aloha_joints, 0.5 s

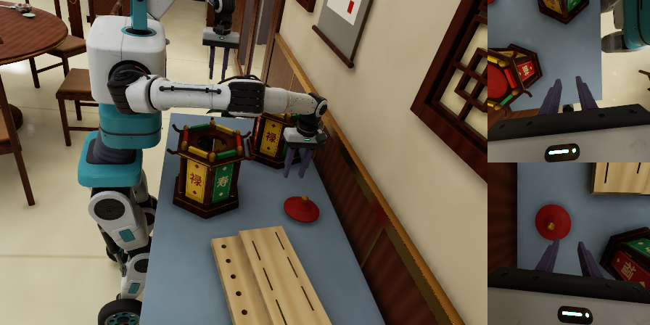R joints 106 31 -122 71 -68 74 -55, 568 -247 158, -1 0 -100, -100 6 1, 44. L joints 142 38 -118 118 -51 80 149, 350 150 328, 0 0 -100, -99 13 0, 35. Torso joints 384. Base. Camera 98 -1100 834, 26 78 -57, 97 -22 15
[2.481, 0.658, -2.062, 2.054, -0.898, 1.397, 2.598, 0.27, 1.857, 0.544, -2.135, 1.235, -1.181, 1.283, -0.952, 0.34, 0.384, 0.000, 0.000, 0.000]

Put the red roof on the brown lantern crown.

[2.480, 0.658, -2.063, 2.056, -0.900, 1.395, 2.599, 0.27, 1.628, 0.372, -2.100, 0.738, -1.141, 1.274, -1.245, 0.34, 0.385, 0.000, 0.000, 0.000]
